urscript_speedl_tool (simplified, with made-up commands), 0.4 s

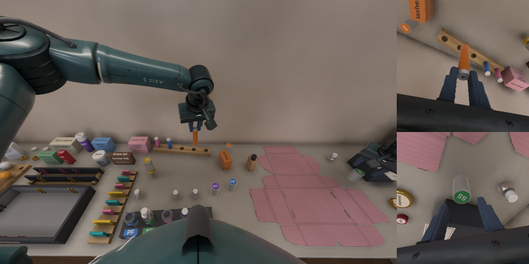R 705 482 317, 25 96 17, -55 0 84, 48. L -13 323 391, -7 95 29, -97 0 -24, 19. Base. Head 0 41. Camera 1408, 0 66 75, 100 0 0

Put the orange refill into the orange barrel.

right: speedl(in_tool([0.000, 0.000, 0.000, 0.00, 0.00, 0.00]), a=5)
right: rq_move(145)
left: speedl(in_tool([0.220, 0.028, -0.071, -0.08, 0.00, -0.28]), a=5)
left: rq_move(220)
set_base([0.000, 0.000, 0.000])
set_head([0.00, 0.00])
